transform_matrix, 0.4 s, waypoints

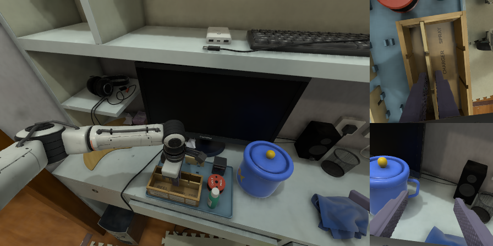R 418 -392 225, 84 34 -42, 38 -93 0, 81. L 422 120 50, 0 1 -100, -100 0 0, 15. Base. Head 14 42. Camera 151 20 607, 72 18 -67, 24 -97 0
right matrix: 0.389 0.375 0.841 0.418 0.158 -0.927 0.341 -0.392 0.908 0.000 -0.420 0.225; gripper: 0.081
left matrix: 0.003 -1.000 -0.003 0.422 -1.000 -0.003 0.006 0.120 -0.006 0.003 -1.000 0.050; gripper: 0.015
base: 0.000 0.000 0.000
head: 0.244 0.733

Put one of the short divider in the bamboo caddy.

right matrix: 0.389 0.376 0.841 0.418 0.158 -0.927 0.341 -0.392 0.908 0.000 -0.420 0.225
left matrix: -0.001 -1.000 0.000 0.422 -1.000 0.001 -0.005 0.120 0.005 0.000 -1.000 0.061
head: 0.256 0.731
